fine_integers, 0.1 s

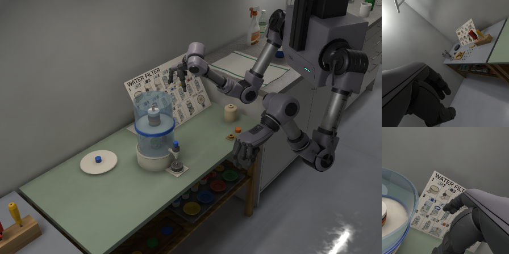R 499 -352 364, 8 0 -100, 36 -93 3, 92, tips 15 -7 124, 25 97 127, 5 102 125, -11 40 66, -27 37 59. L 495 360 437, 25 26 -93, -97 -1 -26, 24, tips 15 -27 124, 22 -67 126, 5 -66 125, -11 -40 66, -27 -38 59. Base. Camera 945 1213 1245, -25 -78 -57, -94 33 -3
49862,-35198,36383,30753,5722,1240,9177,1504,-748,12446,2504,9693,12694,500,10165,12521,-1132,4019,6593,-2697,3723,5914,49472,36017,43709,-20032,19202,-38,2442,1505,-2694,12448,2221,-6661,12578,500,-6612,12518,-1133,-4032,6589,-2708,-3779,5938,0,0,0

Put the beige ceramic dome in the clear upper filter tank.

44582,-37380,33384,30536,5423,1201,9184,1525,-829,12445,2553,10071,12559,500,10190,12521,-1140,4018,6604,-2726,3717,5924,49459,36026,43706,-20024,19186,-26,2451,1506,-2704,12448,2226,-6666,12576,500,-6618,12515,-1144,-4051,6551,-2735,-3772,5947,13,7,-2
